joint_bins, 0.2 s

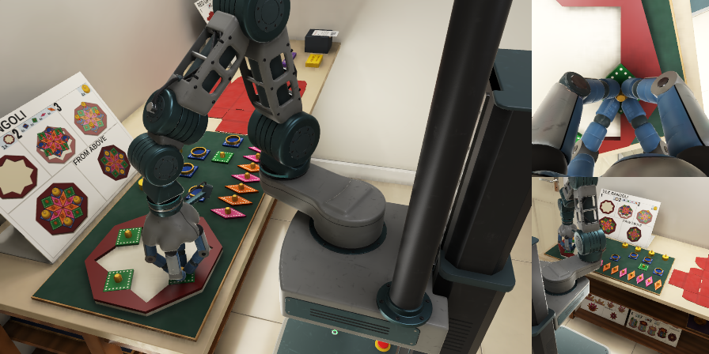R joints 23 -80 6 134 0 40 -57, 363 169 43, 0 0 -100, -41 91 0, 11, tips 0 -14 157, 15 0 157, 0 16 157, -15 0 157. Torso joints 533. Base. Camera 7 636 665, 27 -76 -59, -95 -31 -4

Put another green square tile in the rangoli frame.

128 128 128 128 128 128 128 24 128 124 129 133 128 129 128 132 129 124 128 129 128 128 128 128
